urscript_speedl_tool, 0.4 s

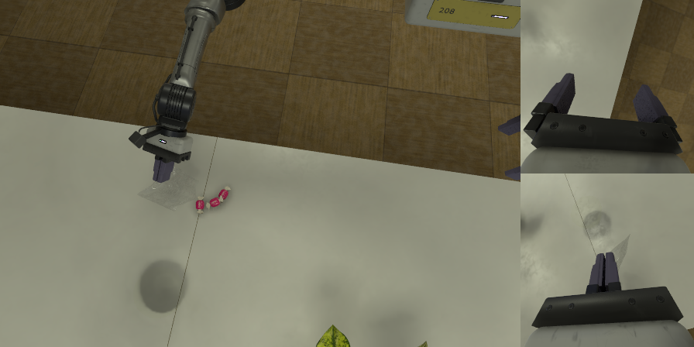R -228 963 448, -25 65 -71, -90 10 42, 1. L 519 845 448, -52 85 5, 8 -2 100, 94. Base. Camera 1160, 0 91 43, 100 0 0

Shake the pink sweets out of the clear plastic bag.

speedl(in_tool([-0.070, -0.181, -0.028, -0.07, -0.08, 0.00]), a=5) # right
rq_move(255) # right
speedl(in_tool([0.000, 0.000, 0.000, 0.00, 0.00, 0.00]), a=5) # left
rq_move(0) # left
set_base([0.000, 0.000, 0.000])
